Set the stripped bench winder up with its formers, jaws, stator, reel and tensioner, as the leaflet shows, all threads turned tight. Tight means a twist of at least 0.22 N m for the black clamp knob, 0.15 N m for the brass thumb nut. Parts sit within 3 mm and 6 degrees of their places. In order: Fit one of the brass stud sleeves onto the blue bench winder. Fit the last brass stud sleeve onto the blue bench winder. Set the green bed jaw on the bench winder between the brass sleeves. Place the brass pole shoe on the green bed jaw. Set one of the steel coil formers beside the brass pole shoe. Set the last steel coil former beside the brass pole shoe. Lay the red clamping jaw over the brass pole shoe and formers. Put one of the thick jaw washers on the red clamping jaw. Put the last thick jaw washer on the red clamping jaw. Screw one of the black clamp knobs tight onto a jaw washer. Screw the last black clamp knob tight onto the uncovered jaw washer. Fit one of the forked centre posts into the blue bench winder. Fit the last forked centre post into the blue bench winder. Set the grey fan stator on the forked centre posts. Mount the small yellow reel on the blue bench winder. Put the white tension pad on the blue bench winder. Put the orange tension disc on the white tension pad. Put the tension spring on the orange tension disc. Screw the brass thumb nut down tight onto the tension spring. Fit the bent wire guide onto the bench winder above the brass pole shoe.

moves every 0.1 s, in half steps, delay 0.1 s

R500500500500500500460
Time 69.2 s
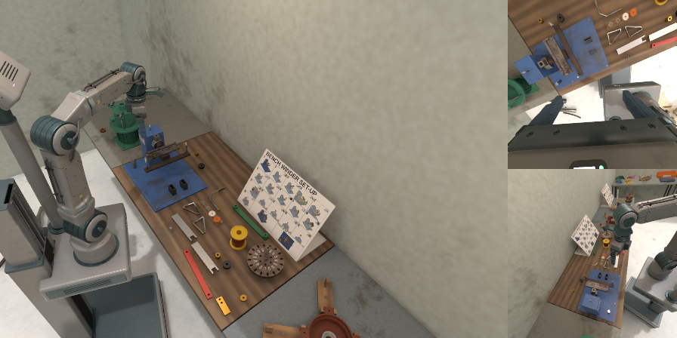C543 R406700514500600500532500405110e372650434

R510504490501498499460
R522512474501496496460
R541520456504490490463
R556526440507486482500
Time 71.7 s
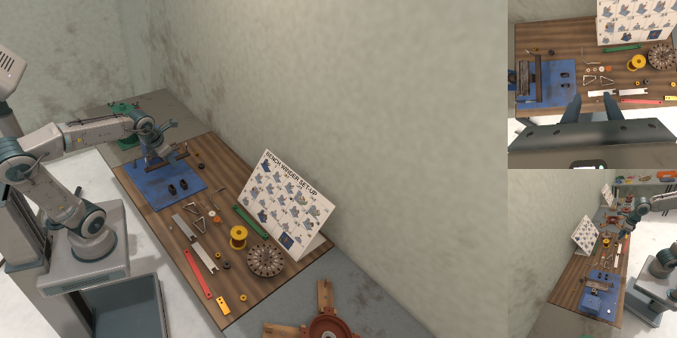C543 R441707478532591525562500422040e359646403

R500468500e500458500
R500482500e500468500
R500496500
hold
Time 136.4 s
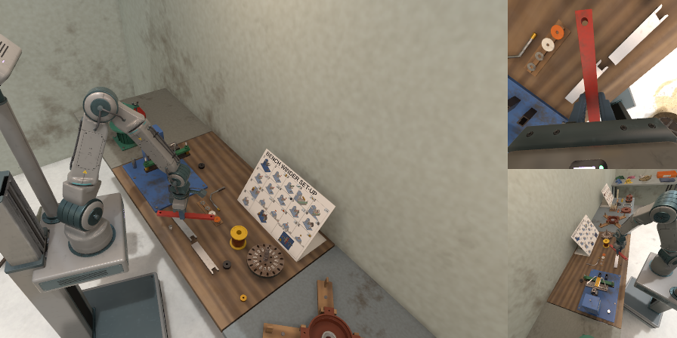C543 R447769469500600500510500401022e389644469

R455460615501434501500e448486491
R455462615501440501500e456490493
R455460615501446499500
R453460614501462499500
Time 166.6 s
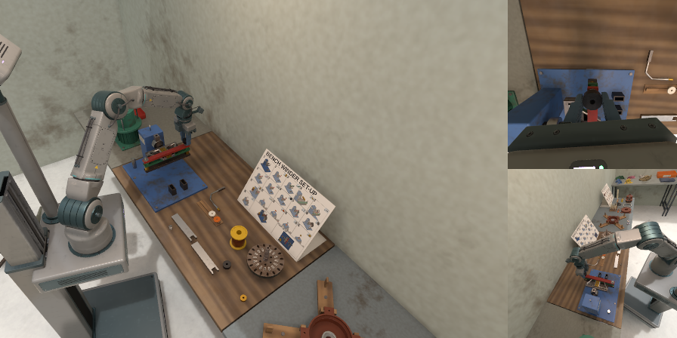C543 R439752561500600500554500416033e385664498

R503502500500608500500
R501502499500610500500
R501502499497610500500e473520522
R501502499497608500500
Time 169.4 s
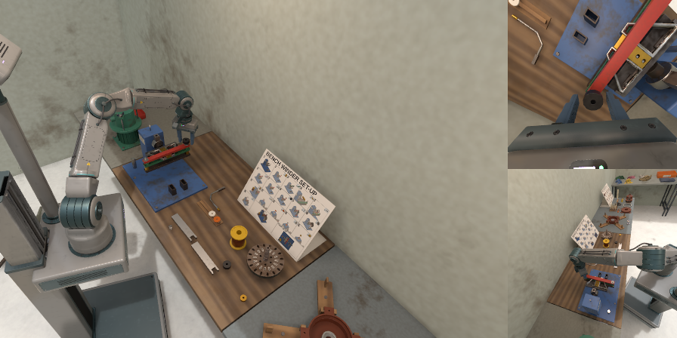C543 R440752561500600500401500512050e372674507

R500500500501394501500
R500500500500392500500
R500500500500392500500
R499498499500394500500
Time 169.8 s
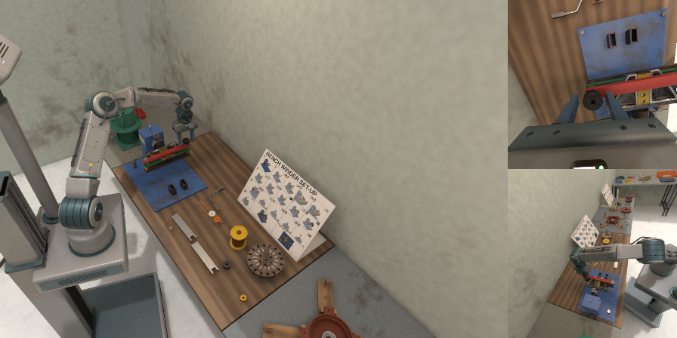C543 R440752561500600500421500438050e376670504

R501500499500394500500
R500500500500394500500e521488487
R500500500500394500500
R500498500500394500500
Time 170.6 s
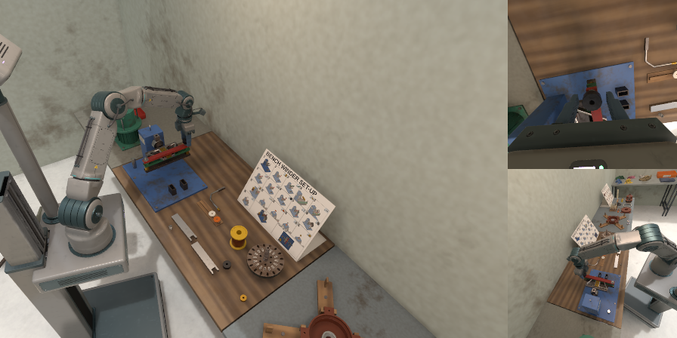C543 R440752561500600499562499421050e387664497

R499500499500394500500
R500500500500394500500
R500498500500394500500
R501498499500394500500
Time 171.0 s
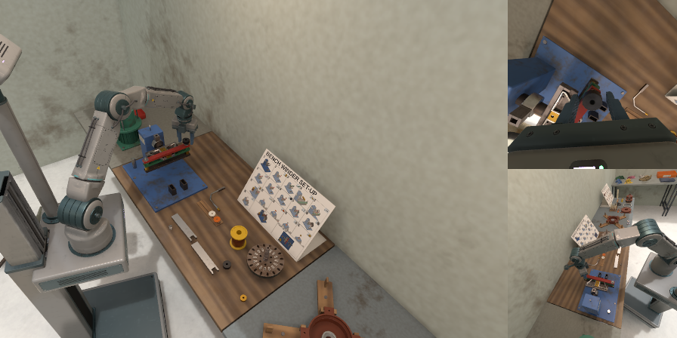C543 R440752561500600500599500488050e391662494

R500500500500392500500e520498488
R500500500501392501500
R500500500501394501500
R501498499500394500500
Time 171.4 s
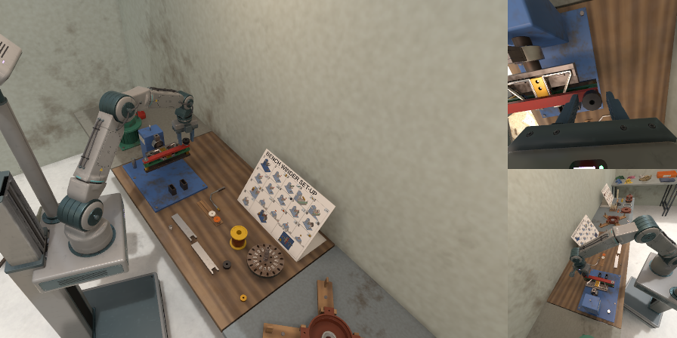C543 R440752561500600500578500562050e396662491

R500500500500394500500
R499500501500394500500e518500490
R499500499500394500500
R499500499500394500500
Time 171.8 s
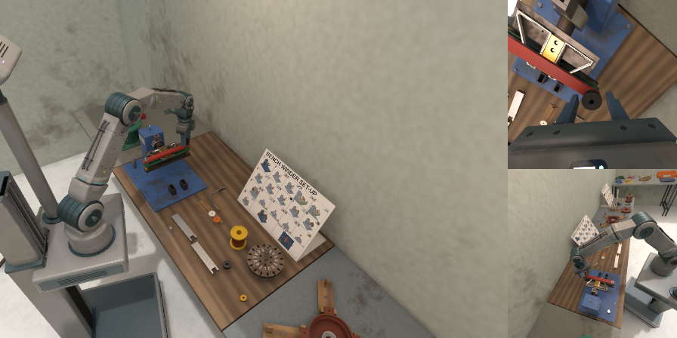C543 R440752561500600500512500599050e402661489

R501500499501394501500
R501500499501400501480
R500500500500438500500
R499500499500478500500
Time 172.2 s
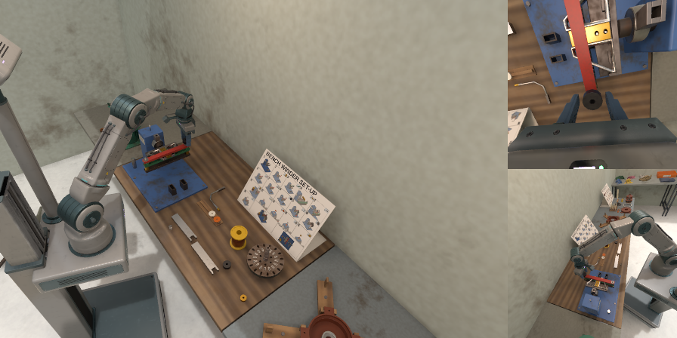C543 R440752561500600500440500580034e407661486

hold
R499500499500506500495
R499500499500544500500
R499500499500584500500e476498513
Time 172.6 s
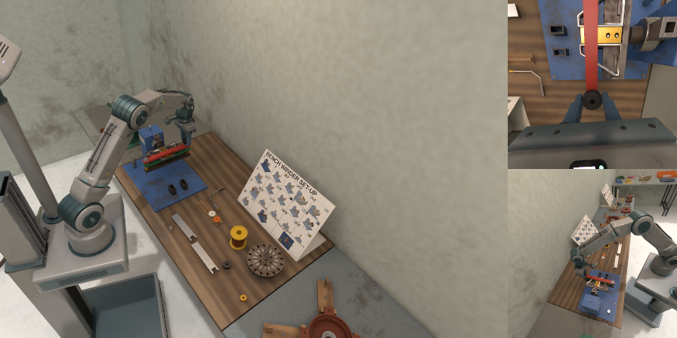C543 R440752561500600500433500574034e408662485

R500500500500604500500
R500500500500606500500
R500500500500606500500
R500500500500606500500
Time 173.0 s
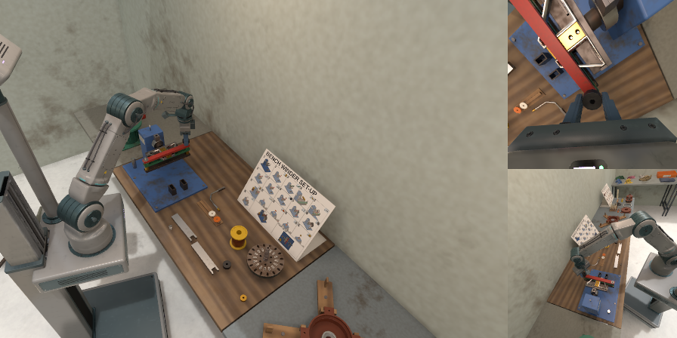C543 R440752561500600500495500600034e403661488

R500500500500608500500e472502517
R500500500500608500500
R500500500500606500500
R500500500500606500500
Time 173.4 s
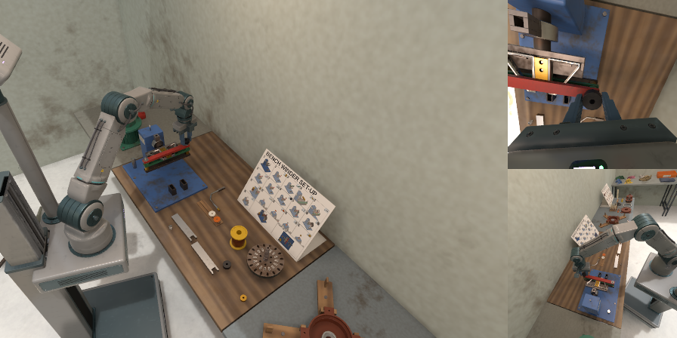C543 R440752561500600500568500574034e397661491

R500500500499606501500
R501500501499606501500
R501500501500606500500e473508519
R501500501500606500500
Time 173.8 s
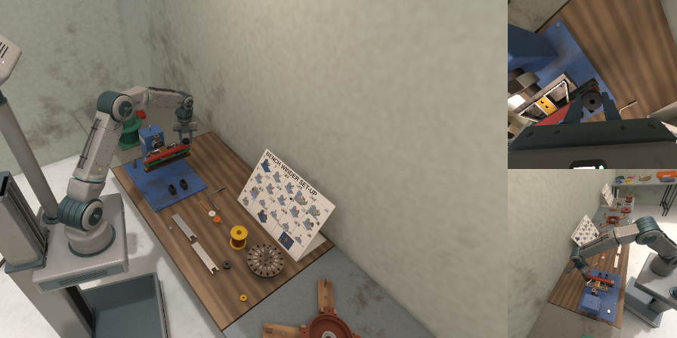C543 R440752561500600500600500505034e393662493

R501500501500608500500
R501500501500608500500
R501500501499606499500
R501500501499606499500
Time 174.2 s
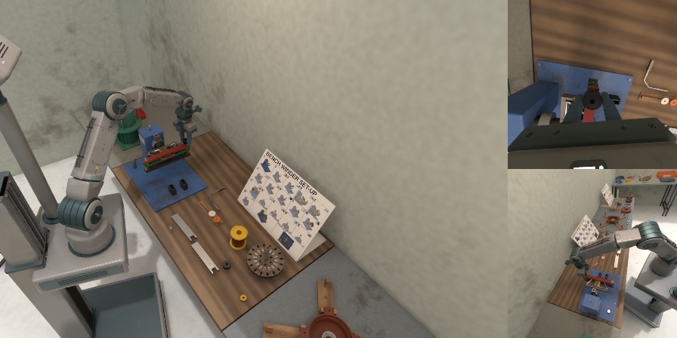C543 R439752561500600500574500433034e387664496

R503500500500606500500e473514522
R503500500500606500500
R503500500499608499500
R503502500499608499500
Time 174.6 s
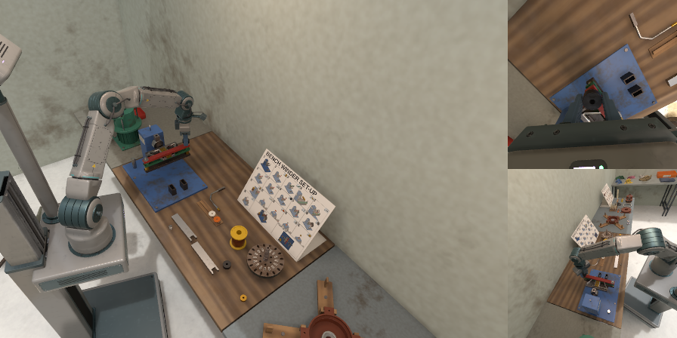C543 R439752561500600500505500400034e382666500

R503502500499606499500
R503502500499606499500
R504502499499606499500e478522520
R503502497499606499500
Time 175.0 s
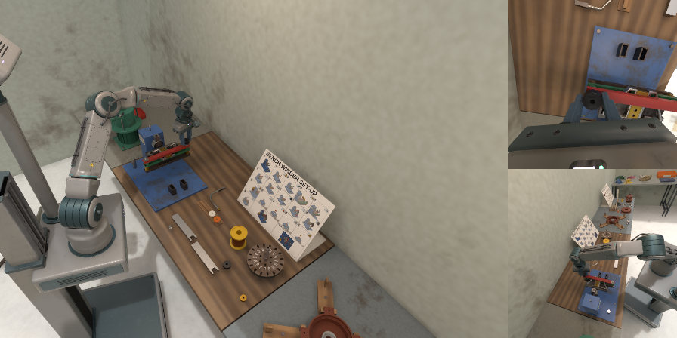C543 R439752561500600500433500426034e378669503

R503502497499608499500
R503502497499608501500
R503502497500606500500e480526520
R501502499499606499500
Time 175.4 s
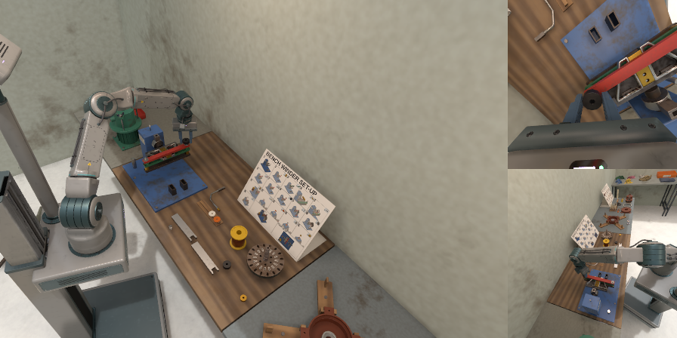C543 R439752561500600500400500495034e373673507

R501502499497608500500
R501502499500600500500
R501502499499562499500
R501502499499524499500
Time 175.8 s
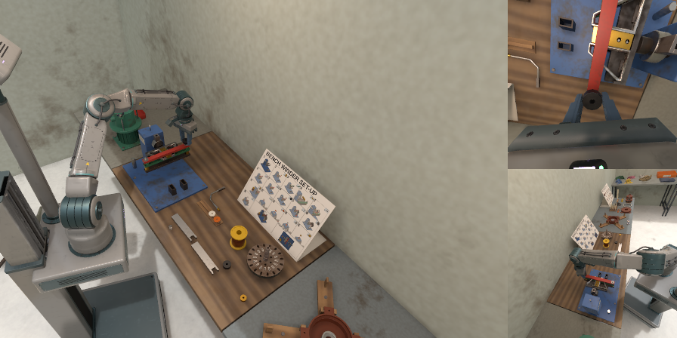C543 R439752561500600500425500566034e369678510

hold
hold
R501502499500500500516
hold
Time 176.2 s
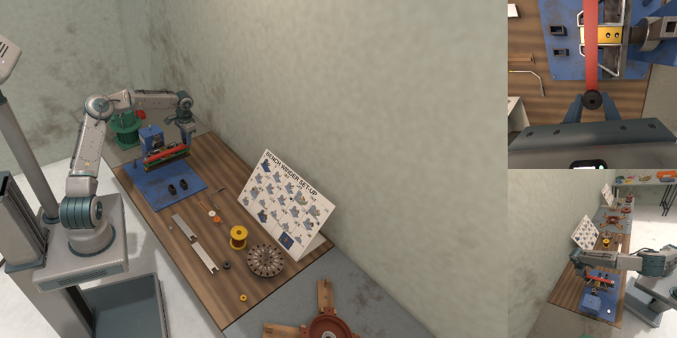C543 R440752561500600500432500574034e369679510

hold
hold
R500498500500492500500
R500498500500456500500e503494497
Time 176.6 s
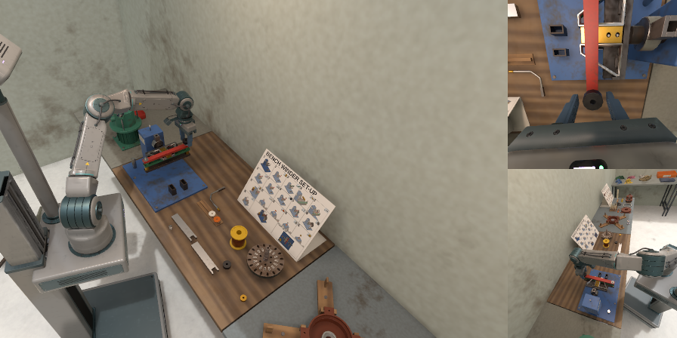C543 R440752561500600500432500573050e369679510

R501498499500416500500
R500498497500396500500
R499498499500394500500
R500498500500394500500
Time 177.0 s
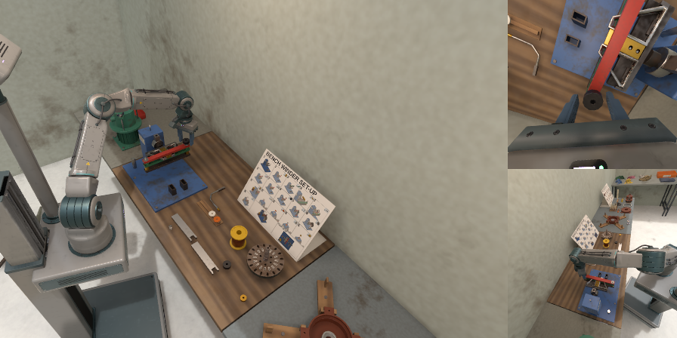C543 R440752561500600500405500531050e371676508

R500500500500394500500e517484486
R501500499500394500500
R500500500500394500500
R500498500501394501500
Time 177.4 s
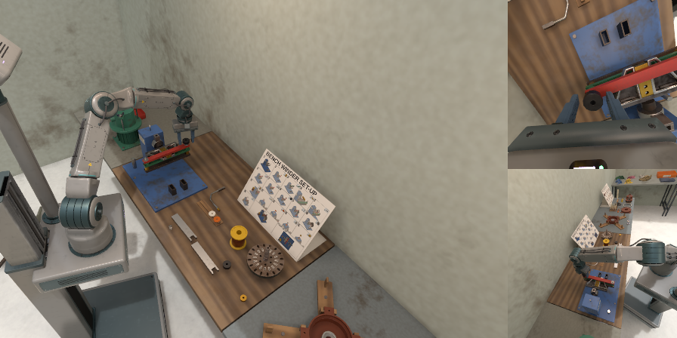C543 R440752561501600500415500447050e376670504

R500498500500394503500
R501500499500394500500e520486488
R500500500500392500500
R497500500500392500500
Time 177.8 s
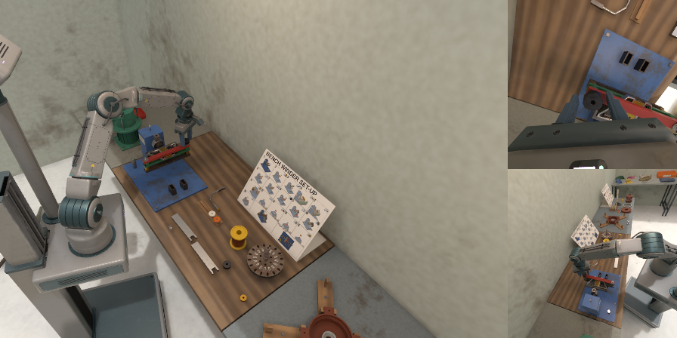C543 R440752561500600500468500405050e380668502

R501498499500394500500
R501500499500394500500
R500500500500394500500e521492487
R500500500500394500500
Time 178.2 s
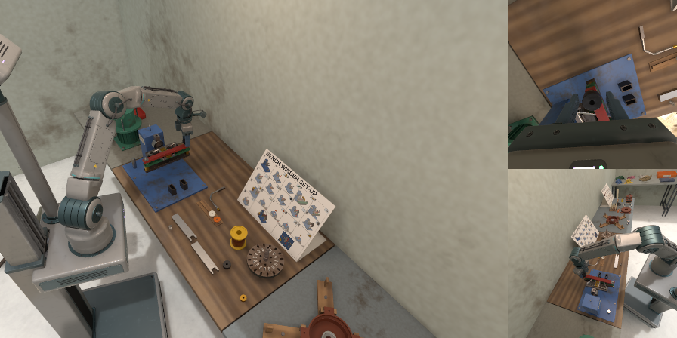C543 R440752561500600500545500411050e385664498

R499500499500394503500
R499498499500394503500
R500498500500394500500
R500500500501394499500e517494488
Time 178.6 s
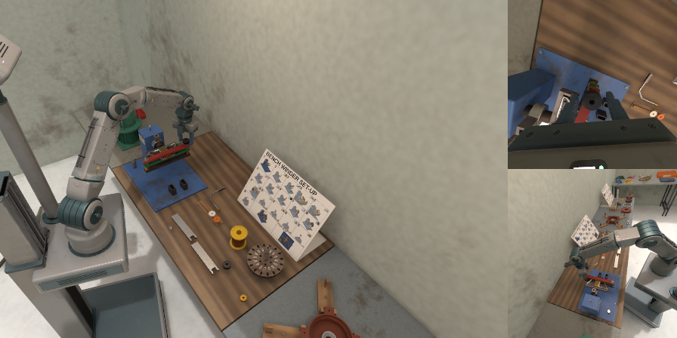C543 R440752561500600500595500469050e391663495

R500500500500394500500
R500500500500394500500
R500500500501394501500
R499500499501394501500
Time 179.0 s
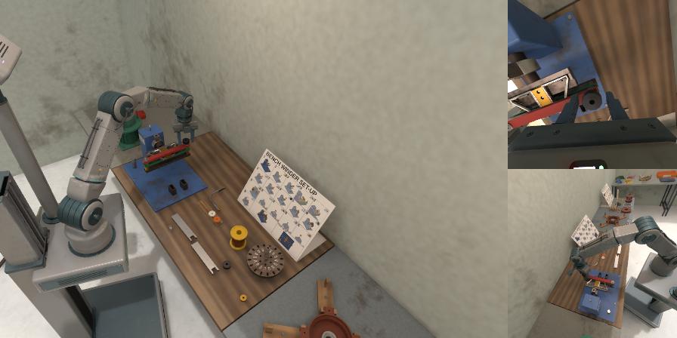C543 R440752561500600500589500545050e395662492

R500498500500394500500
R500498500500394500500e518500490
R500500500500394500500
R500500500500392500500
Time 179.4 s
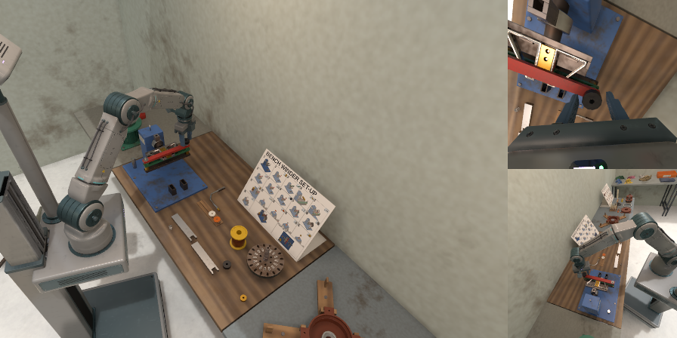C543 R440752561500600500522500598050e401661489

R501500499500394500500
R501500499501394501500
R499500499501400501480
R500500500500438500500
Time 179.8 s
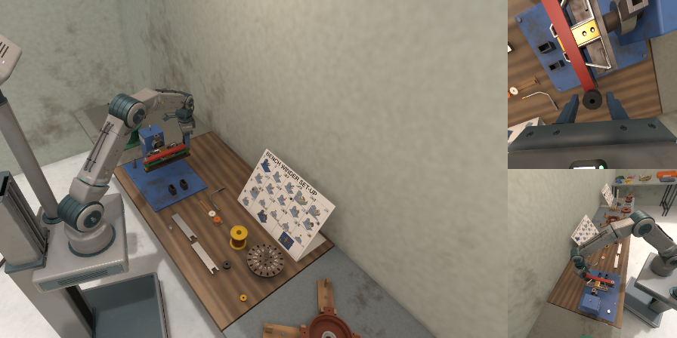C543 R440752561500600500455500589050e406662486

R500500500500478500500
R500500500500496500500
R500500500500506500500e490498504
R500500500500544500495
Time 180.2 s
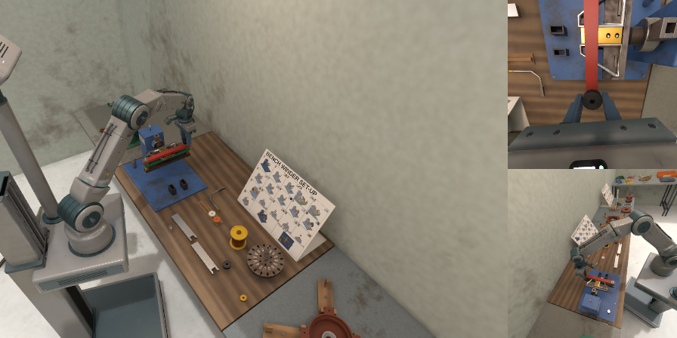C543 R440752561500600500432500573034e408662485

R500500500500584500500
R500500500500604500500
R500500500500606500500
R500500500499606499500
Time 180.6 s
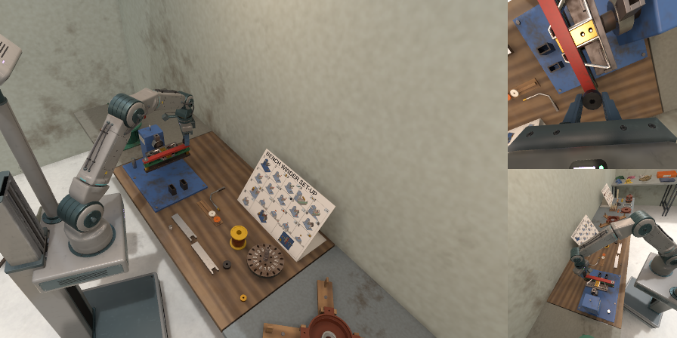C543 R440752561500600500476500597034e404661487

R500500500499606499500
R500500500499606499500e472502517
R500500500500606500500
R500500500500608500500
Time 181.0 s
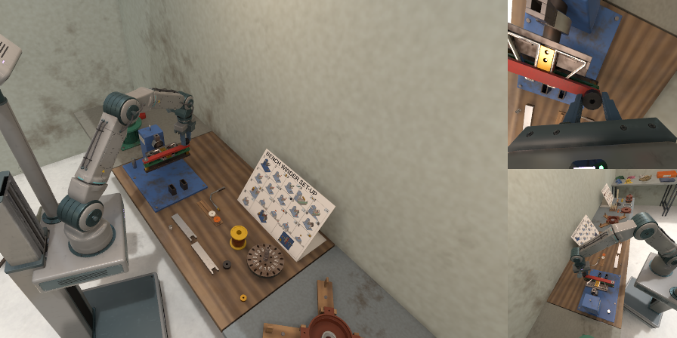C543 R440752561500600500559500580034e397661491

R500500500500608500500
R500500500499606501500
R500500500499606501500e473508519
R501500501500606500500
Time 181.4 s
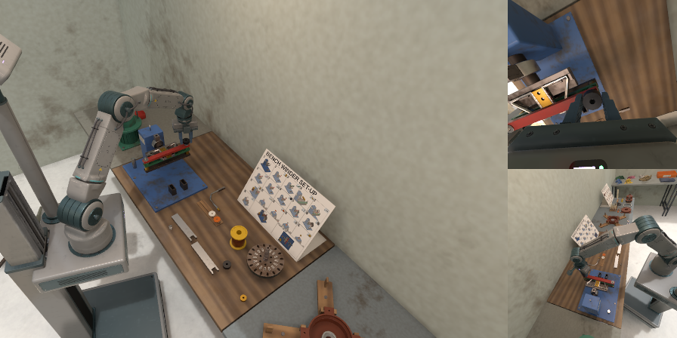C543 R440752561500600500597500524034e394662492

R501500501499606499500
R501500501500606500500
R501500501500608500500
R503500500500608500500
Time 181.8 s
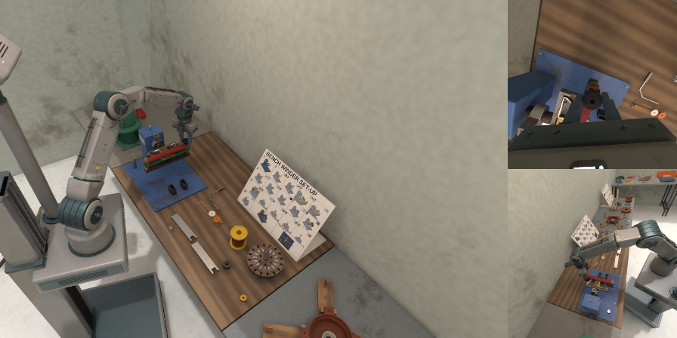C543 R439752561500600500586500449034e389663496

R503500500500606500500e473514519
R503500500500606500500
R503500500499606499500
R503500500499608499500
